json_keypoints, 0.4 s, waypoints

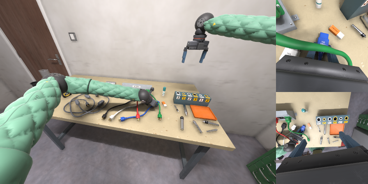R 800 -363 372, 0 0 -100, 0 -100 0, 110. L 763 -138 18, 45 -51 -73, -75 -66 0, 34. Camera 153 -2 539, 84 1 -55, 1 -100 0
{"right": {"points": [800.4, -363.3, 492.5, 800.1, -298.3, 372.5, 800.1, -428.3, 372.5]}, "left": {"points": [709.4, -76.2, 106.2, 742.8, -155.5, 18.3, 783.4, -120.1, 18.3]}}

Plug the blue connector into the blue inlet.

{"right": {"points": [800.3, -363.5, 492.6, 799.9, -298.4, 372.6, 800.0, -428.4, 372.6]}, "left": {"points": [711.2, -74.5, 109.5, 757.7, -141.1, 20.6, 772.6, -127.7, 20.6]}}
